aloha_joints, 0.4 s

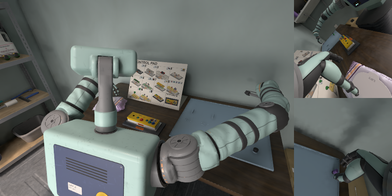R joints 103 80 -97 51 -107 57 -154, 697 -592 798, 0 0 -100, 77 -64 0, 30, tips 12 18 105, 18 61 105, 4 61 105. L joints 141 19 132 77 23 137 -22, 583 305 879, 0 0 -100, 13 99 0, 81, tips 13 10 103, 18 -89 104, 3 -90 105. Torso joints 79. Base. Camera -127 -263 1342, 78 34 -52, 35 -93 -9
[2.459, 0.328, 2.311, 1.342, 0.400, 2.389, -0.383, 1.00, 0.013, 0.010, 0.103, 0.018, -0.089, 0.104, 0.003, -0.090, 0.105, 1.805, 1.395, -1.691, 0.885, -1.864, 0.994, -2.685, 0.37, 0.012, 0.018, 0.105, 0.018, 0.061, 0.105, 0.004, 0.061, 0.105, 0.079, 0.000, 0.000, 0.000]

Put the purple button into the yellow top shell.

[2.459, 0.328, 2.311, 1.342, 0.400, 2.389, -0.382, 1.00, 0.013, 0.010, 0.103, 0.018, -0.089, 0.104, 0.003, -0.090, 0.105, 1.774, 1.390, -1.688, 0.894, -1.864, 0.961, -2.652, 0.20, 0.013, 0.027, 0.105, 0.018, 0.054, 0.105, 0.004, 0.054, 0.105, 0.079, 0.000, 0.000, 0.000]
